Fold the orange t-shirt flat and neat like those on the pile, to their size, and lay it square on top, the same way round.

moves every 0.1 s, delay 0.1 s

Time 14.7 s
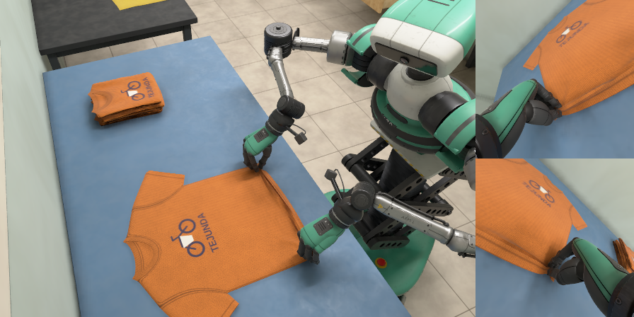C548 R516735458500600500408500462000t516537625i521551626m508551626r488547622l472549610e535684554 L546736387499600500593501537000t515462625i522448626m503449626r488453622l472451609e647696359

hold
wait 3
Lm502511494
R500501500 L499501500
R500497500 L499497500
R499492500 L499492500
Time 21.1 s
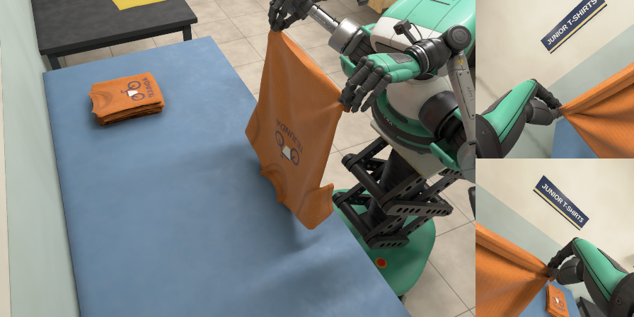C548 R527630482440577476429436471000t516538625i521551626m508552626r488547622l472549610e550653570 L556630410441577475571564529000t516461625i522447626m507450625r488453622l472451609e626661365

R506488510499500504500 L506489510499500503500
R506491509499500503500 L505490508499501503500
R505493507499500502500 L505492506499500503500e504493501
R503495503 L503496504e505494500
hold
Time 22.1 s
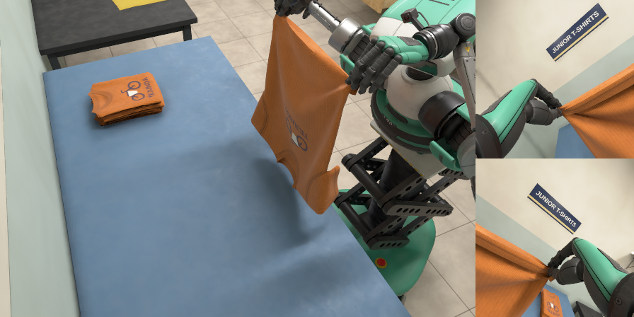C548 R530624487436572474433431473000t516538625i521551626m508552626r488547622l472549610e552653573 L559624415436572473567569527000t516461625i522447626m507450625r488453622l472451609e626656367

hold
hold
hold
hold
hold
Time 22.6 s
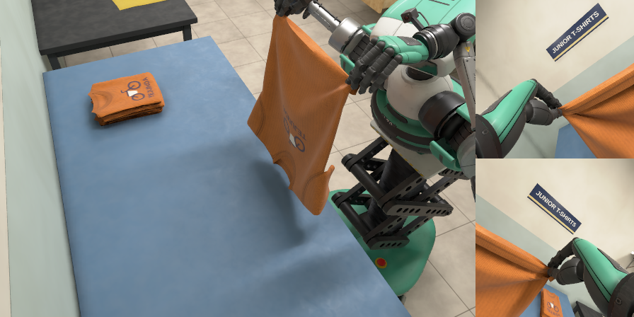C548 R530624487436572474433431473000t516538625i521551626m508552626r488547622l472549610e552653573 L559624415436572473567569527000t516461625i522447626m507450625r488453622l472451609e626656367

hold
hold
hold
hold
hold
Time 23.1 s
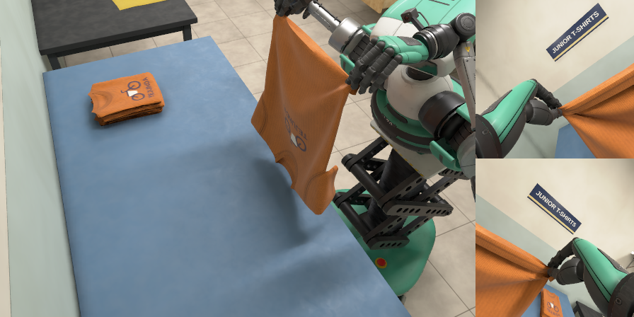C548 R530624487436572474433431473000t516538625i521551626m508552626r488547622l472549610e552653573 L559624415436572473567569527000t516461625i522447626m507450625r488453622l472451609e626656367

hold
hold
hold
hold
hold
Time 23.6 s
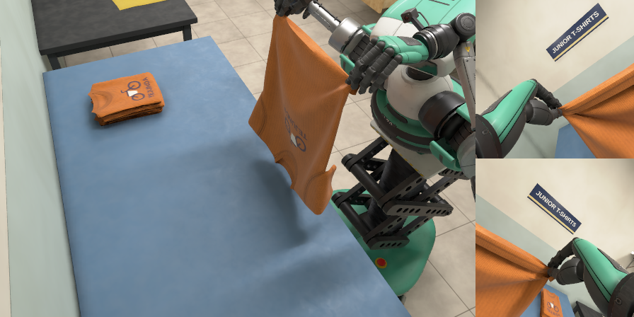C548 R530624487436572474433431473000t516538625i521551626m508552626r488547622l472549610e552653573 L559624415436572473567569527000t516461625i522447626m507450625r488453622l472451609e626656367

hold
hold
hold
hold
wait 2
B498500500
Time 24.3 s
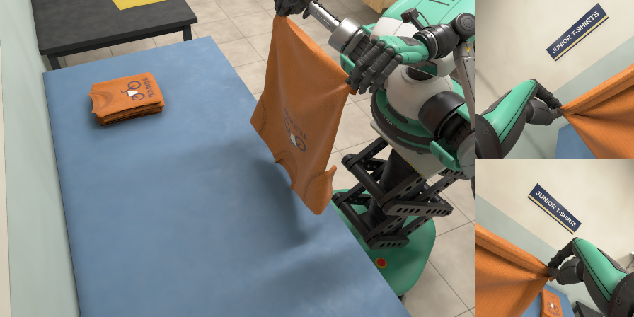C548 R530624487436572474433431473000t516538625i521551626m508552626r488547622l472549610e552653573 L559624415436572473567569527000t516461625i522447626m507450625r488453622l472451609e626656367

B488500500
B472500500
B458500500
B452500500
B456500500
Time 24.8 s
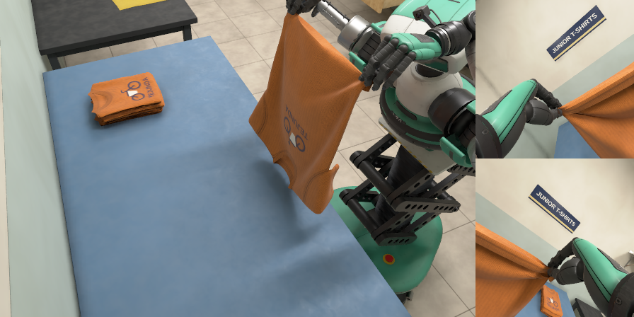C548 R541624492436572475433431473000t516538625i521551626m508552626r488547622l472549610e561653577 L570624420436572474567569527000t516461625i522447626m507450625r488453622l472451609e635656371

B467500500
B485500500
hold
L494502497
R497500499500499500500
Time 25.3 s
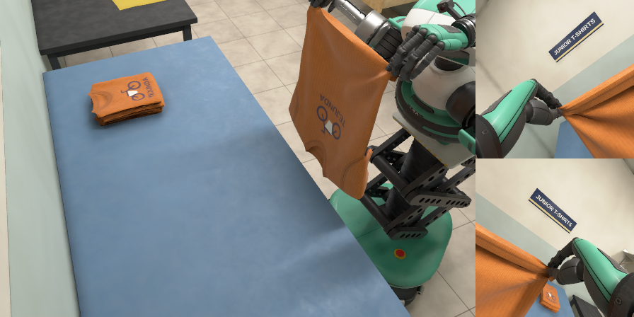C548 R552624497436572474433431473000t516538625i521551626m508552626r488547622l472549610e574653583 L581624425436572473567569527000t516461625i522447626m507450625r488453622l472451609e648656377

hold
hold
hold
hold
hold
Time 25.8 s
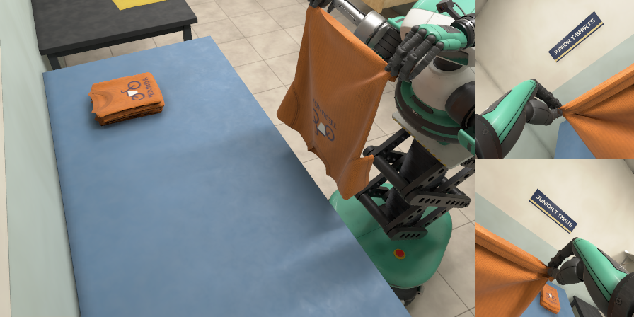C548 R552623497436572474433431473000t516538625i521551626m508552626r488547622l472549610e574653583 L581624425436572473567569527000t516461625i522447626m507450625r488453622l472451609e648656377

hold
hold
hold
hold
R499505500 L499505500
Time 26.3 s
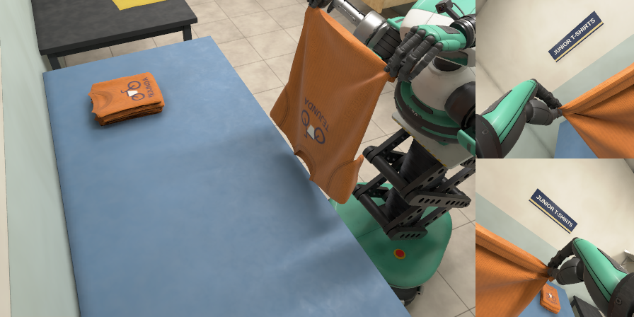C548 R552623497436572474433431473000t516538625i521551626m508552626r488547622l472549610e574653583 L581624425436572473567569527000t516461625i522447626m507450625r488453622l472451609e648656377

R499510501500500499500 L499509501500500499500
R498513501 L498513501501500499500
R498514500501500499500 L497514500501500499500
R496515500501500499500 L496515499501500499500
R495515499501500498500 L495516499501500498500
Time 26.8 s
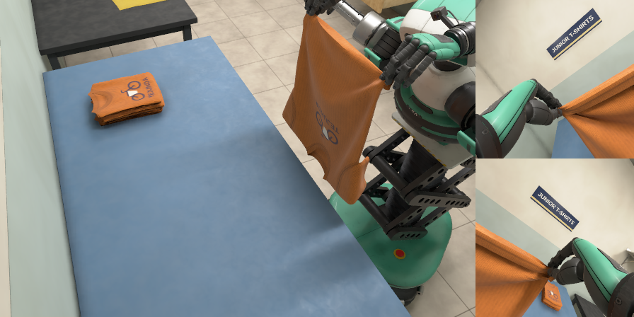C548 R551629497437573474432432472000t516538625i521551626m508552626r488547622l472549610e574656585 L580629425437573474568568528000t516461625i522447626m507450625r488453622l472451609e648658376

R492514498501500498500 L492514498501500498500
R489512497501500498500 L489512496501500498500
R484511494501500498500 L484510493501500498500
R480510492501500498500 L479509491501500498500
R475509489501500497500 L475509489501500497500
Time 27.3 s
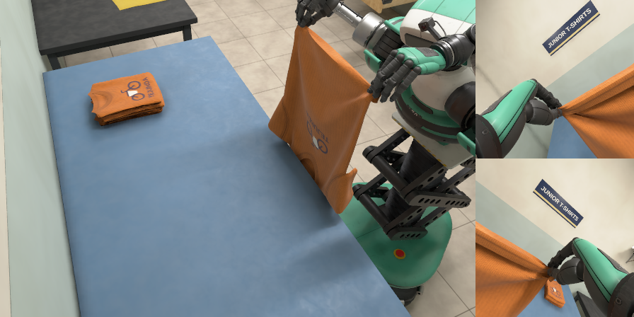C548 R545636495439576476430435471000t516538625i521551626m508552626r488547622l472549610e573659586 L574636423440576476570565529000t516461625i522447626m507450625r488453622l472451609e647662375

R473509488501500497500 L473509488501500497500
R473511489501500497500 L474510488501500498500e498506499
R475512490501500498500 L476512489501500498500
R477513490501500497500 L478513490501500497500
R478514491501500497500 L478514491501500497500
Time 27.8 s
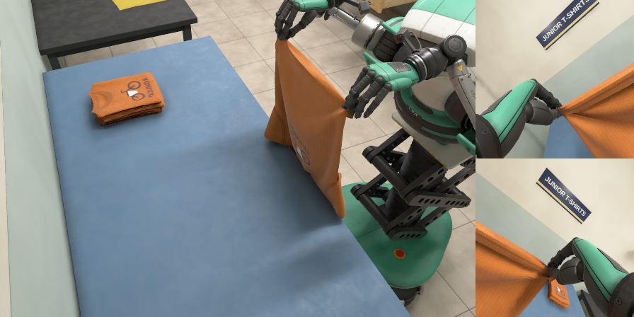C548 R531642490444580477426439470000t516538625i521551626m508552626r488547622l472549610e570662582 L560642418444580477574561530000t516461625i522447626m507450625r488453622l472451609e645666375

R479515491501500497500 L479516491501500497500
R480517492502500497500 L480516492502500497500
R481516492501500497500e497502496 L481516492502500497500
R482516493501501497500 L482516492501500497500
R484515493501500497500 L484516493501500497500
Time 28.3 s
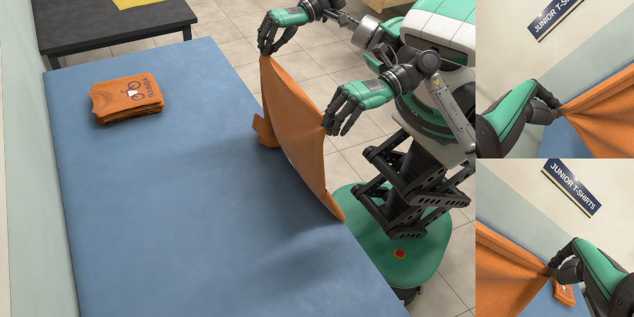C548 R520651485449584479423445468000t516538625i521551626m508552626r488547622l472549610e567664579 L549651413449584479577555532000t516461625i522447626m507450625r488453622l472451609e641670376

R485516493502500497500 L486516494501500497500
R487516494501500497500 L487515494501500497500
R488515495501500497500 L488514494501500497500
R489512496501500498500 L489512495501500498500
R491511497501500498500 L491511496501500498500
